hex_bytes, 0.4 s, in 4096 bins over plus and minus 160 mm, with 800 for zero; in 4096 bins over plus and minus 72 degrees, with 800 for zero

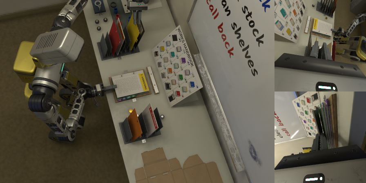R -25 1867 715, 96 5 28, -5 100 -1, 3. L 99 1611 1030, 1 69 -72, -95 -22 -23, 15. Base. Camera 1916, 6 94 35, 100 -6 0

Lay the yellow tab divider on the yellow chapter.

800800800800800800FFF54D7A15DE83582A7E9DD8800800800
